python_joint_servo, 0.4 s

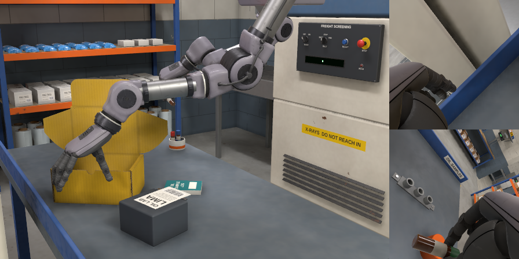R joints -52 18 128 -31 -44 32, 222 -390 188, 5 -38 -92, 99 -8 9, 3, tips 14 33 124, 21 58 125, 5 44 63, -12 42 56, -28 39 51. L joints 20 -12 65 -15 -49 6, 600 169 114, 0 0 -100, -100 0 0, 96, tips 15 12 123, 26 -105 124, 5 -106 125, -16 -106 122, -40 -102 103. Torso joints 638. Base. Camera 700 1215 505, -33 -91 -26, -94 34 -1
right.servo_j([-0.905, 0.315, 2.226, -0.541, -0.772, 0.566])
right.gripper.move(0.003)
right.move_thumb(0.014, 0.033, 0.124)
right.move_index(0.021, 0.058, 0.125)
right.move_middle(0.005, 0.044, 0.063)
right.move_ring(-0.012, 0.042, 0.056)
right.move_little(-0.028, 0.039, 0.051)
left.servo_j([0.354, -0.205, 1.140, -0.259, -0.860, 0.112])
left.gripper.move(0.096)
left.move_thumb(0.015, 0.012, 0.123)
left.move_index(0.026, -0.105, 0.124)
left.move_middle(0.005, -0.106, 0.125)
left.move_ring(-0.016, -0.106, 0.122)
left.move_little(-0.040, -0.102, 0.103)
torso.move(0.638)
base.move(0.000, 0.000, 0.000)

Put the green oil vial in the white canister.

right.servo_j([-0.968, 0.075, 2.008, -1.383, -0.704, 0.802])
right.gripper.move(0.000)
right.move_thumb(0.019, 0.047, 0.119)
right.move_index(0.020, 0.045, 0.120)
right.move_middle(0.005, 0.045, 0.063)
right.move_ring(-0.012, 0.043, 0.055)
right.move_little(-0.028, 0.040, 0.051)
left.servo_j([0.354, -0.205, 1.140, -0.261, -0.859, 0.113])
